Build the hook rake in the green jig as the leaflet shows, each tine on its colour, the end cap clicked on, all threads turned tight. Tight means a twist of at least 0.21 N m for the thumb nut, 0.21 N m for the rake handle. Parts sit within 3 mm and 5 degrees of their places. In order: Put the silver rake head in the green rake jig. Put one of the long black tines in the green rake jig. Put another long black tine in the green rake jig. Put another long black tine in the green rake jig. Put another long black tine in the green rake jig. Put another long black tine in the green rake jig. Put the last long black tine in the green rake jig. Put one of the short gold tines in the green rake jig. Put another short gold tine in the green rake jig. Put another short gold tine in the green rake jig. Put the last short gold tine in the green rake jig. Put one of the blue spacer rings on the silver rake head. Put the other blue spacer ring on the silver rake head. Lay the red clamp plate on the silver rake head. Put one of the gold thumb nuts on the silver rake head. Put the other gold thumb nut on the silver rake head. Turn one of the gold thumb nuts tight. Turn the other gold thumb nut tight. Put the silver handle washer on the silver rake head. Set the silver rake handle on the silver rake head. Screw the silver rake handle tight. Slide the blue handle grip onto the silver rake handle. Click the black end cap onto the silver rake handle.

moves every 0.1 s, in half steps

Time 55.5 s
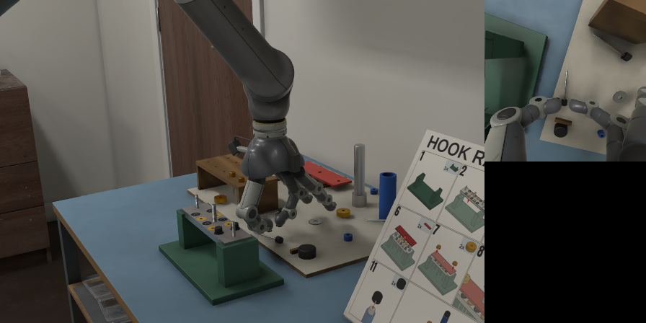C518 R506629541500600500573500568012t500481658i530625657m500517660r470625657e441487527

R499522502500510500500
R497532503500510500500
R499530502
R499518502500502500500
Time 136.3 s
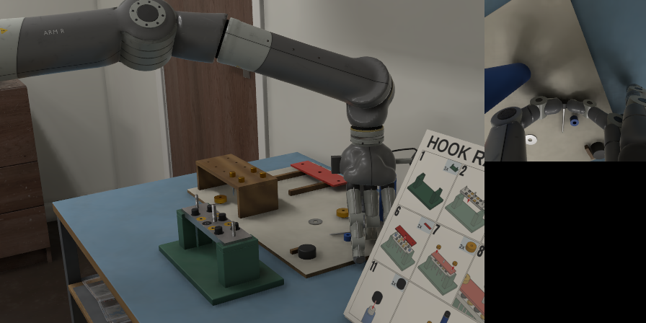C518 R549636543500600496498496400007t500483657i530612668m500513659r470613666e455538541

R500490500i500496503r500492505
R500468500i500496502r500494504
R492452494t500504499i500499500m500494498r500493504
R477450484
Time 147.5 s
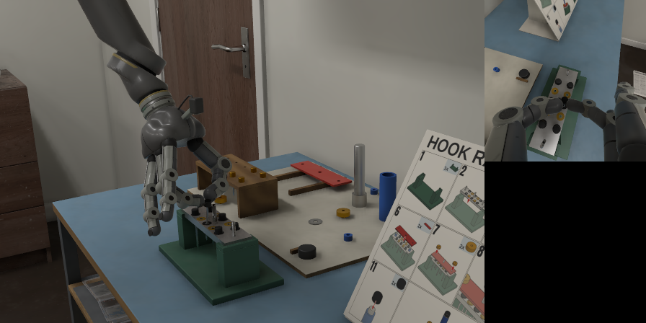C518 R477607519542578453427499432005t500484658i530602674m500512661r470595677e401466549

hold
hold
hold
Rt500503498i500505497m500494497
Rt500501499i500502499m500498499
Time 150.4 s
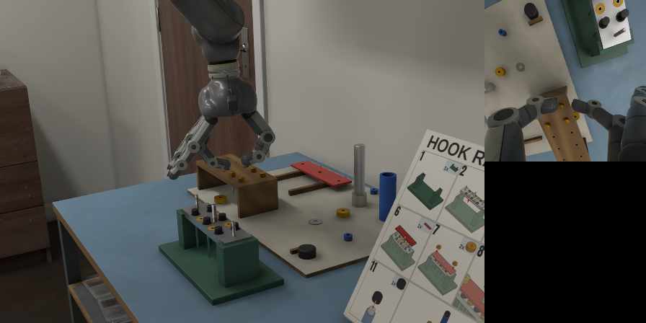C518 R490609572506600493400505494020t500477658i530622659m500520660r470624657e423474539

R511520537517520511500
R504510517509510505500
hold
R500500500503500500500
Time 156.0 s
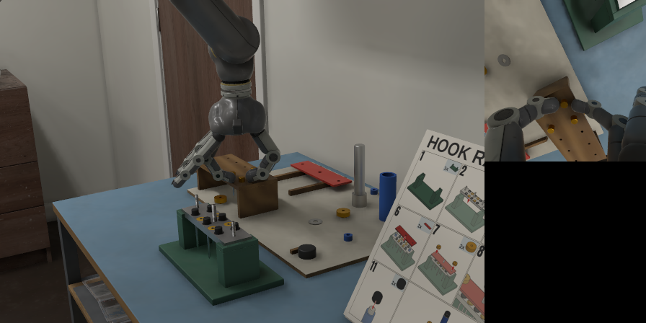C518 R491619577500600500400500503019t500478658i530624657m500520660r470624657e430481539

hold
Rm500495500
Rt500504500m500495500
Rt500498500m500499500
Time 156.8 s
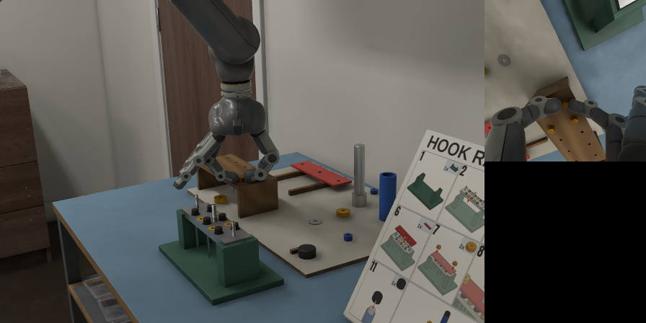C518 R491619577500600500400500503009t500482657i530621660m500514659r470621660e430481539

Ri500492506r500492506
Ri500494504r500492506
R500494500i500493505r500492505
R500474500i500493505r500492505
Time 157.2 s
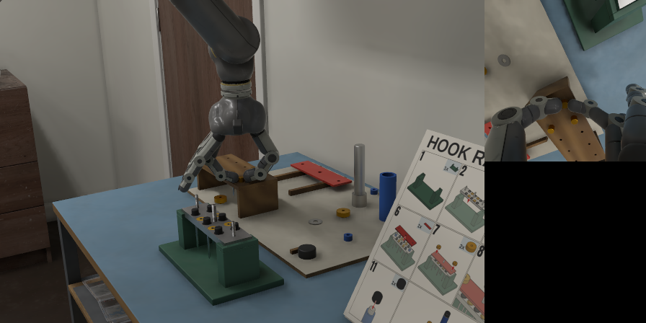C518 R491618577500600500400500503008t500483657i530611667m500514660r470611668e430481539

R500454500i500493504m500496498r500493504
R500442500t500503499i500497502r500492504
R500444497
R501456496i500498501
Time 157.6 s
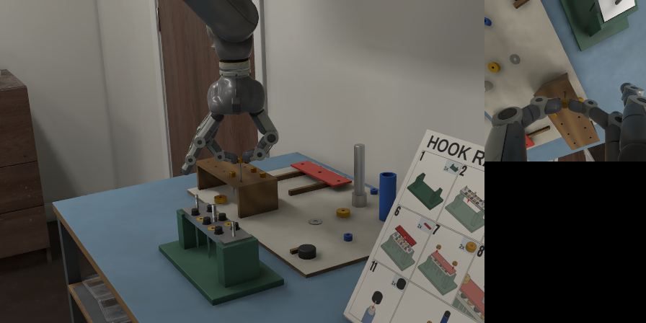C518 R491608577500600500400500503008t500483657i530606671m500514660r470602672e426475536

R499468486i500499500
R501478464
R500484440i500498501
R499486419500502500500i500496502
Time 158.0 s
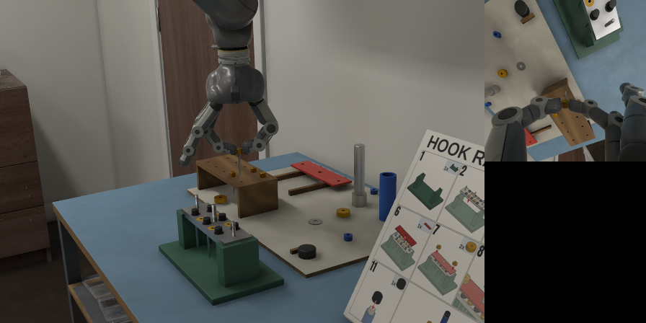C518 R491602571500600500400500503008t500483657i530605672m500514660r470600673e423471531

R499488406e494476441
R500490402e499480429
R500494402e501484426
R498498408e501488433
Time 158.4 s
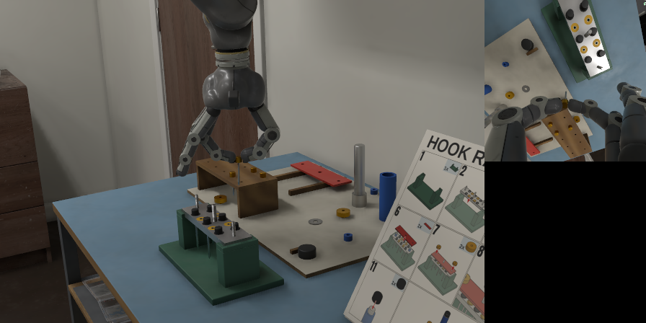C518 R491600551500600500400500504008t500483657i530601673m500514660r470600673e422466516

R498502418e504492439
R500508440e508500449
R500510462499502502500e508504465
R498508483
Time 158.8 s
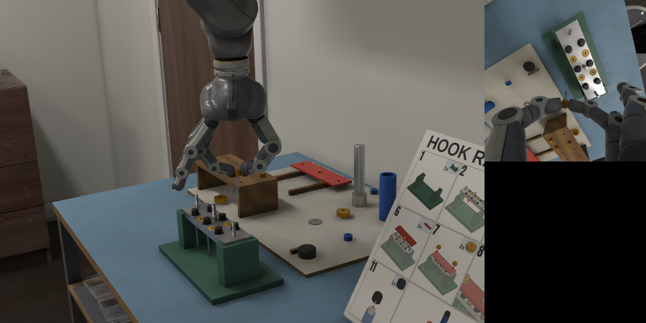C518 R490601534500600500400500505008t500483657i530601674m500514660r470600673e423465505

hold
hold
hold
R486500489
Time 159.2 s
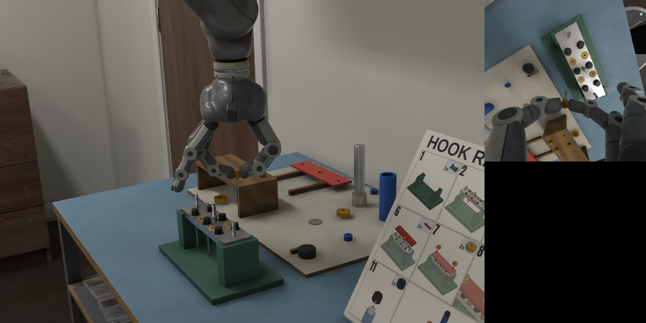C518 R490601534500600500400500505008t500483657i530601674m500514660r470600673e423466505

R471502479501500498500
R468502476
R469504477500500497500
R474506484
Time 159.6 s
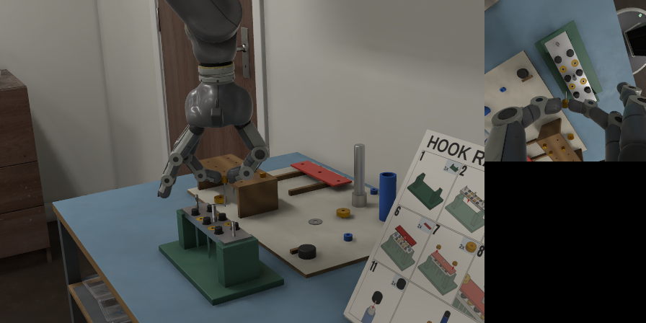C518 R485602529501600500400501505008t500483657i530601674m500514660r470600673e419462503

R479508488
R489508494
R496510499
R500510503
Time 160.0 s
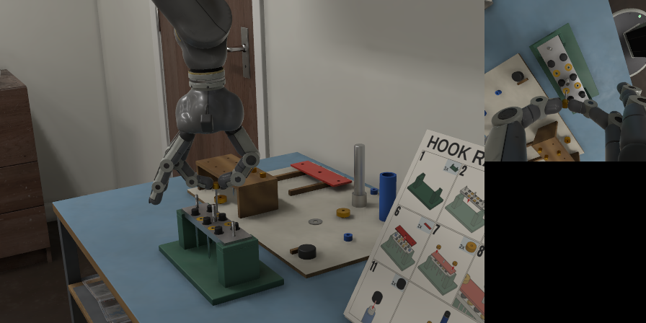C518 R481604527501600500400501505008t500483657i530601674m500514660r470600673e418462502

R500508503
R500506503
R499506502
R500504500
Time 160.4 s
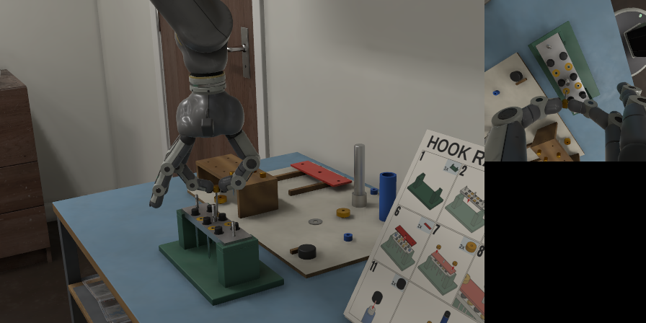C518 R481605528501600500400501505008t500483657i530601674m500514660r470600673e419463503

hold
hold
hold
R500518500
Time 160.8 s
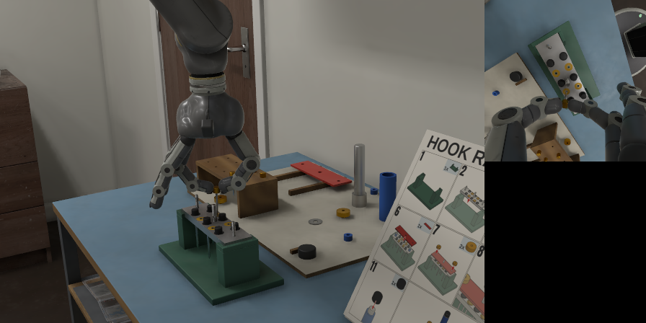C518 R481606528501600500400501505008t500483657i530601674m500514660r470600673e419463503

R500536500
R500538500t500502499m500496499
R498530499t500501500i500501500m500497500r500501500
R498516499t500499501i500508495m500502502r500508496
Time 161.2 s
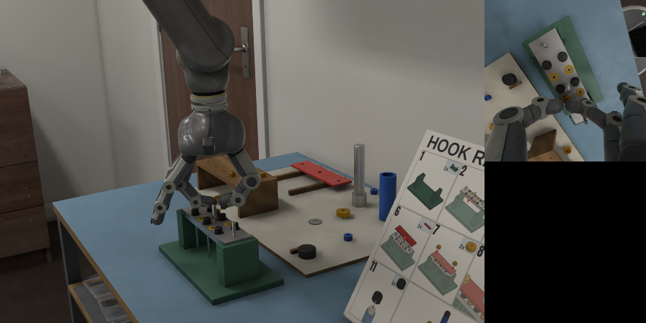C518 R481613528501600500400501505002t500485657i530601674m500510658r470600673e424466503

Rt500504501i500524483m500497502r500524484
hold
R500500500t500499500i500515489m500503500
Rt500490501i500506495m500513500r500506495
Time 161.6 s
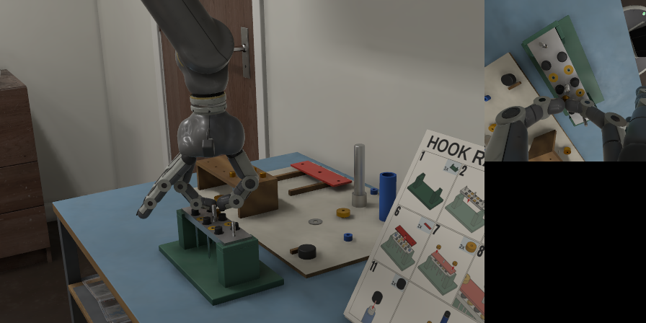C518 R481614528501600500400501505001t500486658i530624658m500510660r470623658e425466503

Rm500514500
Rt500492500
Rm500504500
Rm500499500
hold
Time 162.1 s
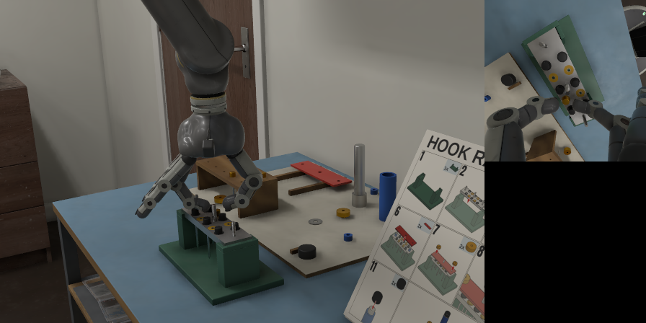C518 R481614528501600500400501505021t500477657i530625657m500522660r470625657e425466503

R500484500
R500464500
R499462507500502500500
R502474517500508500500
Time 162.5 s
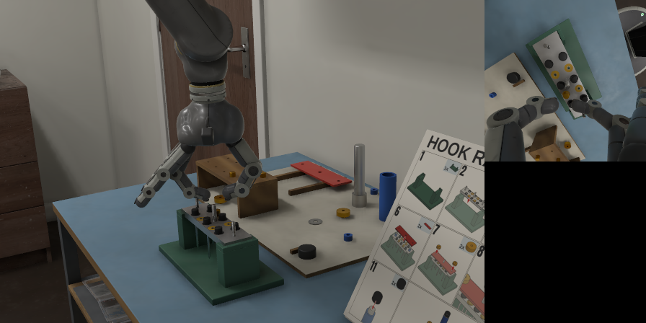C518 R481608528502600500400502505020t500477658i530625657m500520660r470625657e421464503

R504488539499512502500
R506494565500516500500
R506498585502520501500
R508500594502522501500
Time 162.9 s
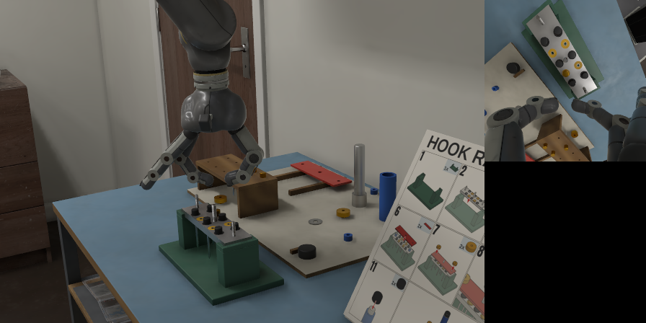C518 R482606539501600500401501516020t500477658i530625657m500520660r470625657e422465509

R510506599500522500500
R508508600500522500500
R507508599500522500500
R510508599500522500500
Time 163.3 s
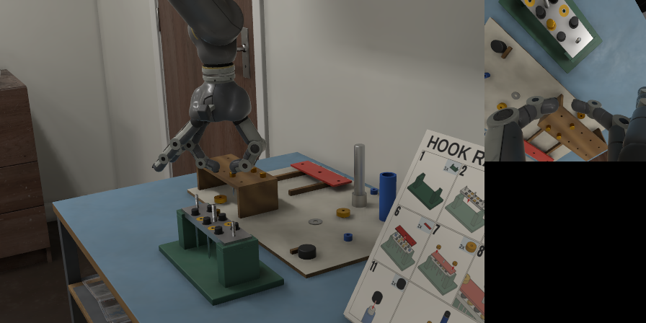C518 R484608563500600499406500535020t500477658i530625657m500520660r470625657e426470522

R509512596500522500500
R509514590501522498500
R506516572503518500500
R503516549503514500500
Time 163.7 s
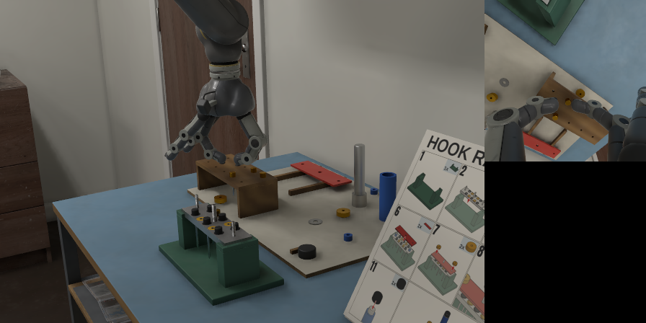C518 R486611583500600499413500550020t500477658i530625657m500520660r470625657e429477534

R502510525501508498500
hold
R500500500500500500500
hold
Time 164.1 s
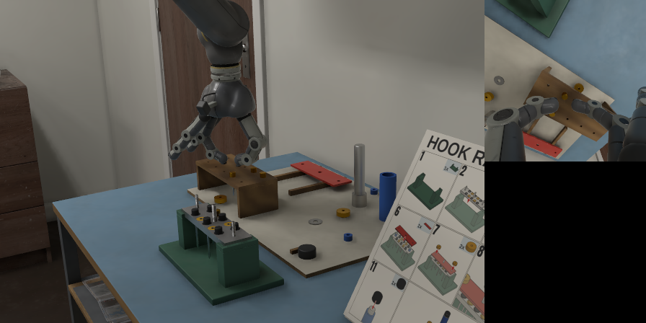C518 R486612586500600500415500553020t500477658i530625657m500520660r470625657e430479536

hold
R498516499
R498532499
R500534500
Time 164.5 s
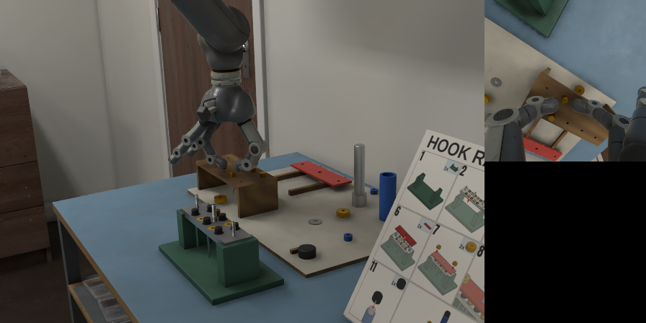C518 R486616586500600499415500553020t500477658i530625657m500520660r470625657e431481537

R499524502
hold
R498502499
hold
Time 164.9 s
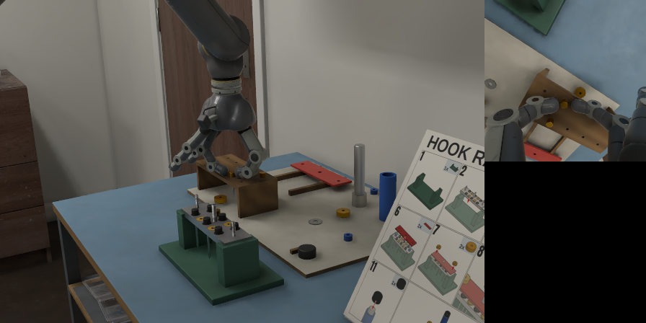C518 R486619586500600500415500553020t500477657i530625657m500520660r470625657e432482538

hold
Rt500505500m500496500
R500502500
Rm500496500
Rt500504501m500496501
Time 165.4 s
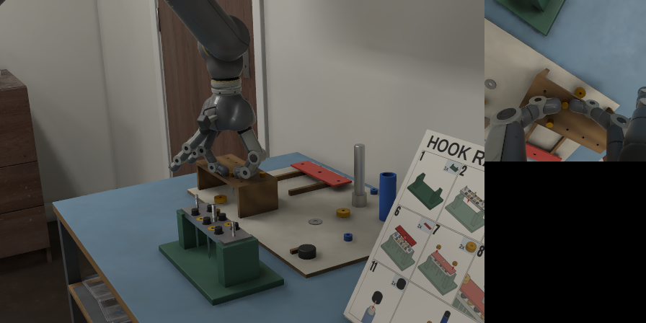C518 R486619586500600500415500553012t500481657i530625657m500516659r470625657e432482537

Rm500496501
Rt500500501m500496501
Rt500499499i500499501m500499499r500499501
Rt500500499i500494505m500498498r500496503
Rt500502498i500493506m500497498r500495505
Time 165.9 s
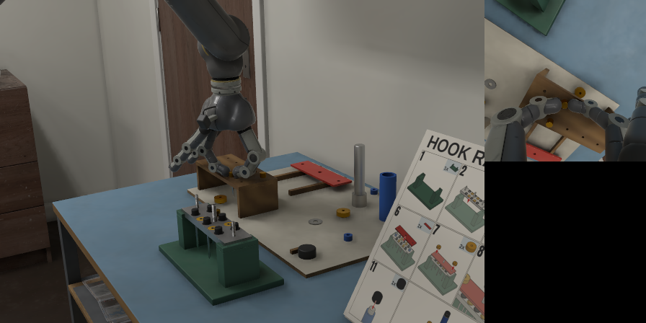C518 R486619586500600500415500553010t500482657i530624658m500515660r470624658e432482537

Rt500502499i500493506m500497499r500495505
Rt500502500i500493506r500493506
Ri500494504r500495504
Ri500497502r500498502
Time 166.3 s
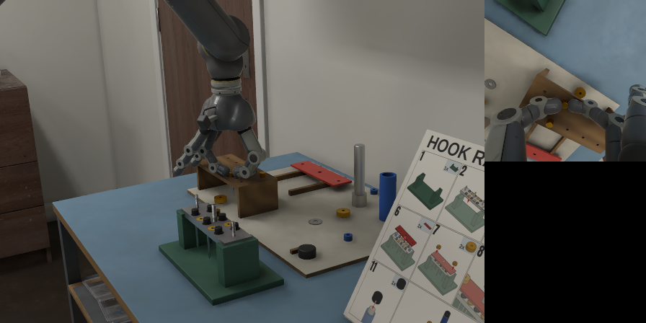C518 R486619586500600500415500553009t500482657i530615665m500514659r470616664e432482538

R500488500
R500464500i500497502
R500444500
R500438500
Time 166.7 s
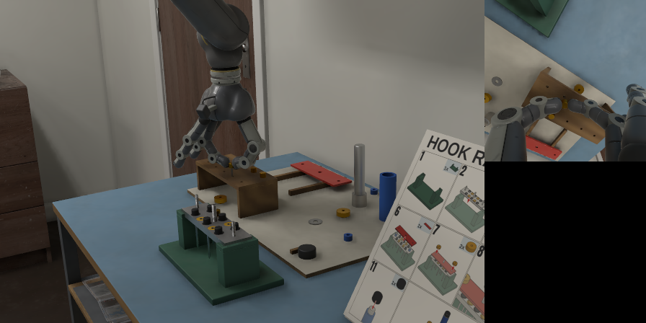C518 R486614586500600500415500553009t500482658i530613666m500514660r470616664e430479536

R502446494500498500500
R503462487500496500500
R505476465500490500500
R511484439500484500500
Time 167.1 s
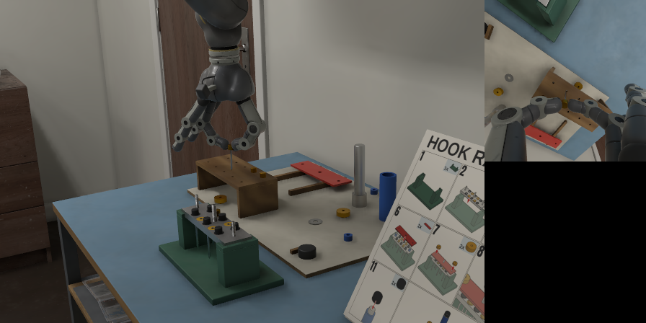C518 R486603582501600500413501549009t500482658i530611668m500514660r470617664e426474531

R513488415500480500500e494478457
R516488402500478500500e492478450
R515490396499478502500e496482445
R517492395499478502500e497484443
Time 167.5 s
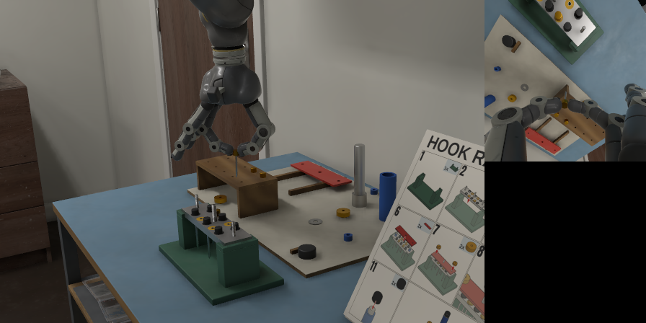C518 R490600562501600500406501534009t500482658i530611668m500514660r470617664e425469520

R517494395500478500500e496486445
R514498395499478502500e496490448
R515498396499480502500e499494450
R516502399500480500500e499496450
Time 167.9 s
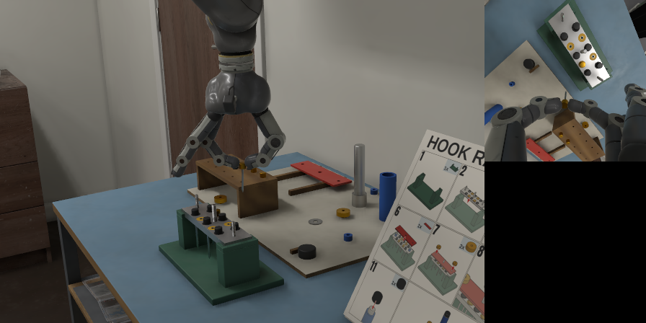C518 R493599541500600500402500519009t500482658i530611668m500514660r470617664e424466508

R513506415500480500500e503500456
R510510438499482502500e507506459
R506508464497488500500e508506468
R501504486e503502484
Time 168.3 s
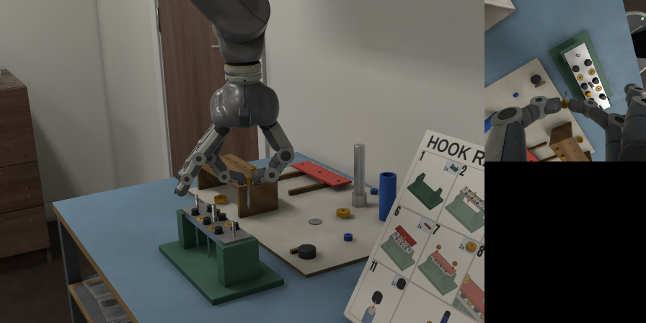C518 R495601524500600500400500504009t500482658i530611668m500514660r470617664e425467498

R500500497500500500500e498500499
Re499500502
hold
R489500494
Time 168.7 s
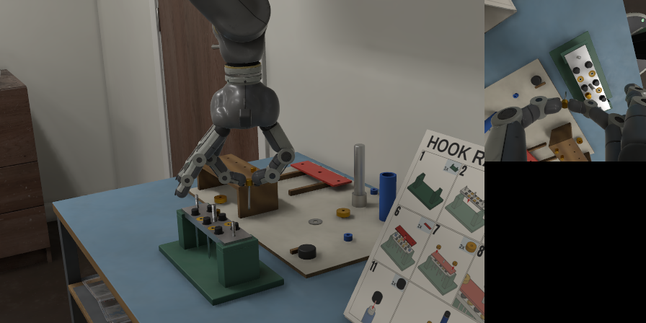C518 R495601523500600500400500504009t500482658i530611668m500514660r470617664e425467498

R471502482500500497500e481486482
R459500474e472480474
R456502472500500497500e470480483
R461502475500500497500
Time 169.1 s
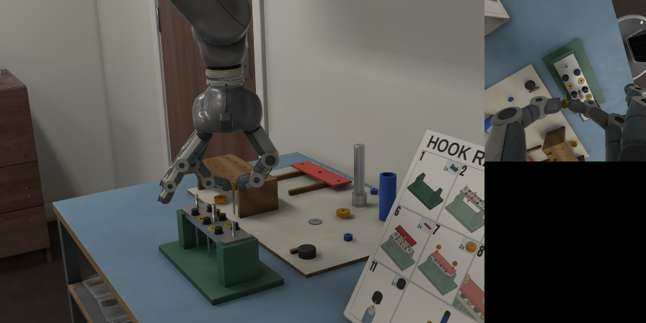C518 R488602518502600500400502504009t500482658i530610668m500514660r470617664e420463494

R464504478
R468504479498502499500
R472506480
R480508489500500500500
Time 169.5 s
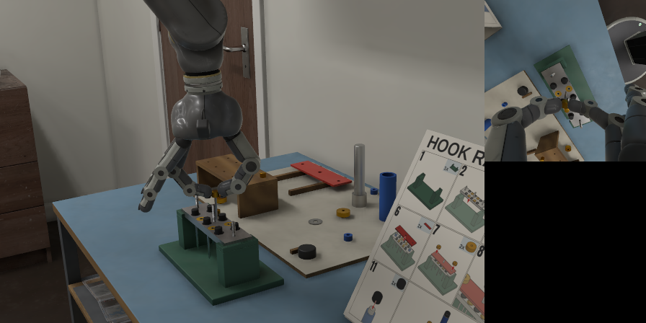C518 R480603514504600499400504505009t500482658i530610668m500514660r470617664e415460494

R493510496
R499510502
R501508506
R500508503
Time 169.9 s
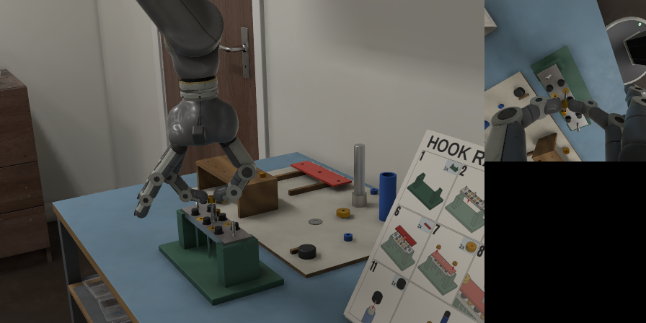C518 R479605514503600499400503505009t500482658i530610668m500514660r470617664e416461493

R500506500
R500504500
hold
hold
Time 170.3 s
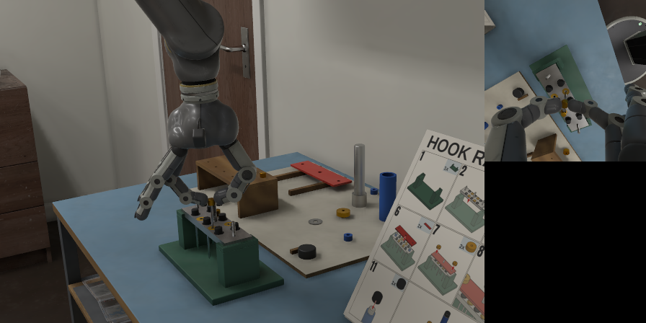C518 R479606514503600499400503505009t500482658i530610668m500514660r470617664e417461493

hold
R501518498
R500536497
R500538500
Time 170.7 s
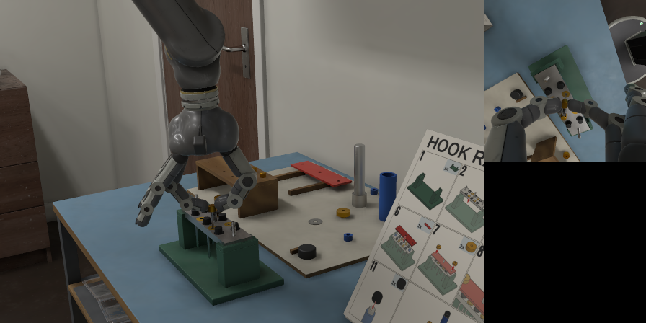C518 R480608514503600499400503505009t500482658i530610668m500514660r470617664e419463493

R499530502
R497516500500500497500
Rm500498499r500499500
Rt500501500m500498500
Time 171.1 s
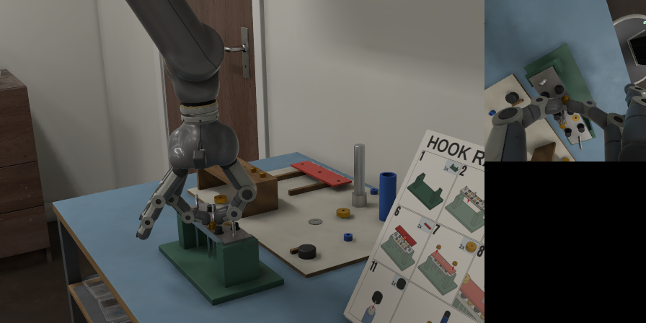C518 R479614514504600499400504505005t500483657i530610668m500512659r470616664e422465494

R500500500t500503500i500514489m500498501r500508493
Rt500505500m500497501
Rm500496501
Rt500499501m500503501
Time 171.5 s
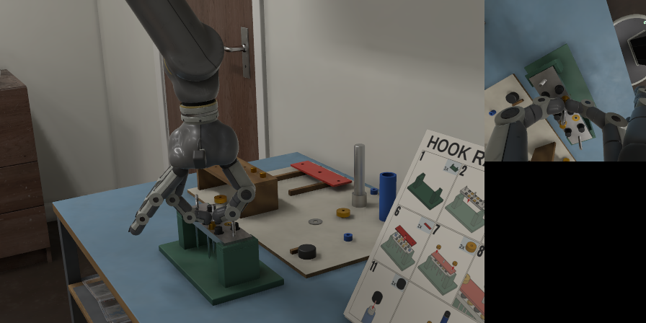C518 R479614514504600499400504505000t500487658i530623658m500509660r470623658e422465494

Rt500490501m500513500
Rm500512500
Rt500491500m500511500
Rt500496499m500504500
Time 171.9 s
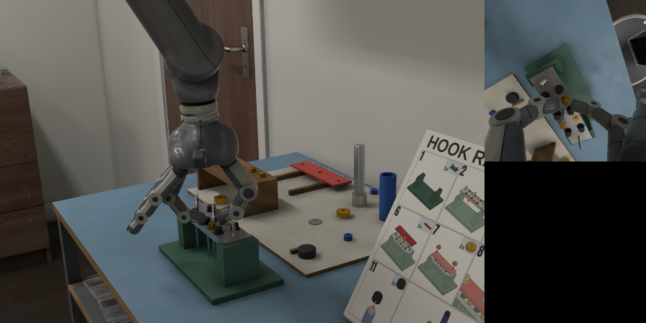C518 R479614514504600499400504505016t500479658i530624657m500519660r470624657e422465494

Rm500501500
hold
R500484500m500499500
R500462500t500500501
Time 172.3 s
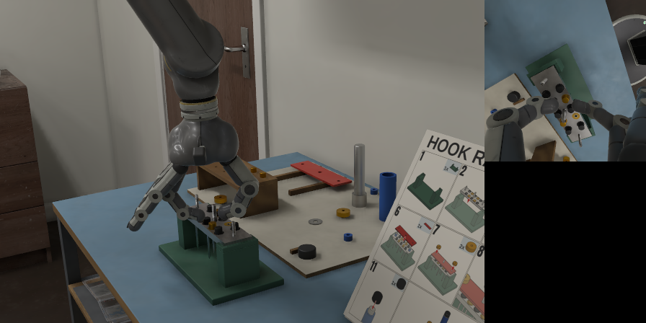C518 R479611514504600499400504505021t500477657i530624657m500521660r470624657e421464494

R502454510
R507458524
R516470550500500503500
R524480574
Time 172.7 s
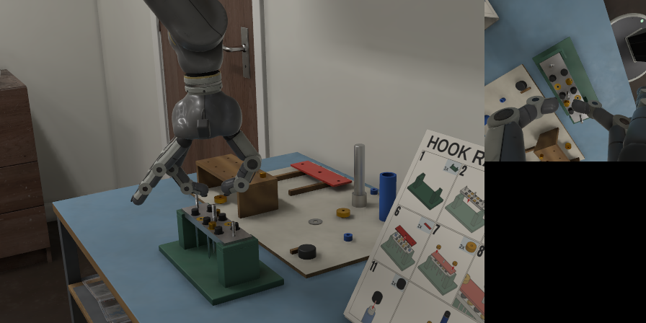C518 R482603522504600499400504505020t500477658i530624657m500521660r470624657e417461496

R530492589
R532500596
R531506595502498501500
R531508595
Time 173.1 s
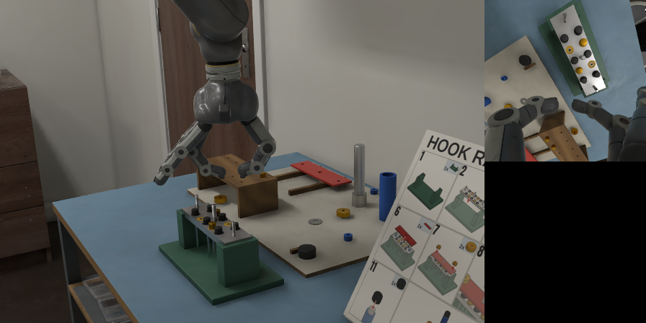C518 R489603542502600500400502504020t500477658i530624657m500521660r470624657e424466504

R531510595502500501500
R531512595
R531516595500500500500
R531518595500498500500
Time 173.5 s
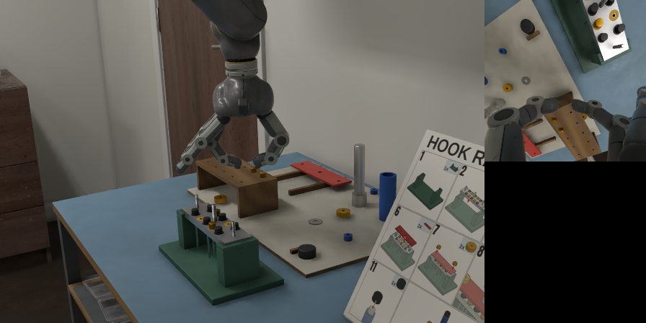C518 R496606564501600499400501504020t500477658i530624657m500521660r470624657e433475514

R530520592502498501500
R528522585
R522522567
R515518548
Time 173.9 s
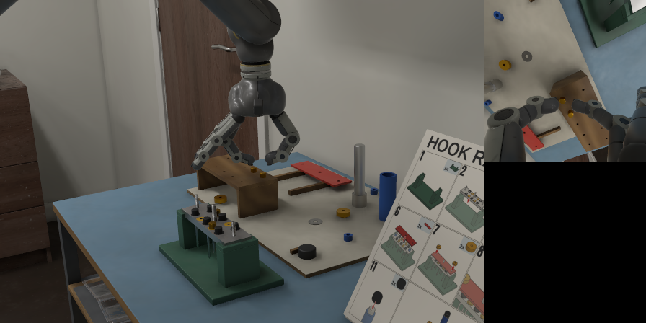C518 R501611580500600499400500504020t500477658i530624657m500521660r470624657e440486525

R508512525
hold
hold
R500498500
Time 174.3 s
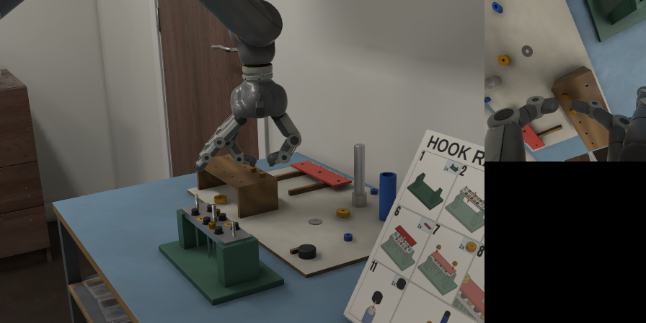C518 R502612583500600500400500504020t500477658i530624657m500521660r470624657e441488527

hold
R499512502
R497528500
R498534499
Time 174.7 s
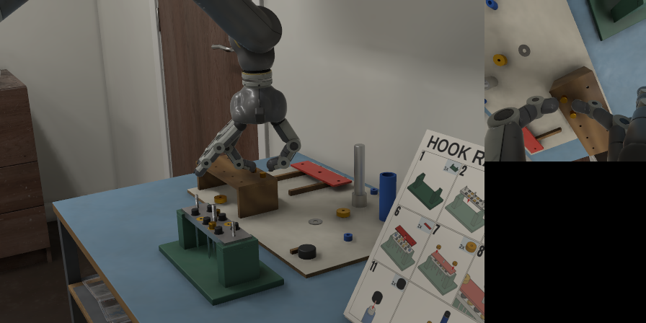C518 R502615583500600500400500504020t500477658i530624657m500521660r470624657e442489528

R500526500
R500516500502500501500
hold
hold
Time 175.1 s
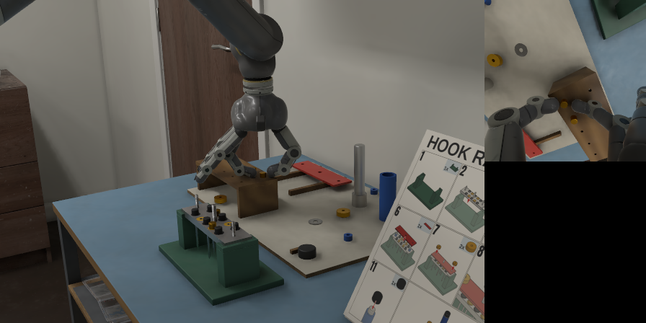C518 R502619583500600501400500504020t500478658i530624657m500521660r470624657e443491528

Rt500501500m500499500
Rt500504500m500496500
hold
Rt500504500m500496500
Rt500503500m500496500
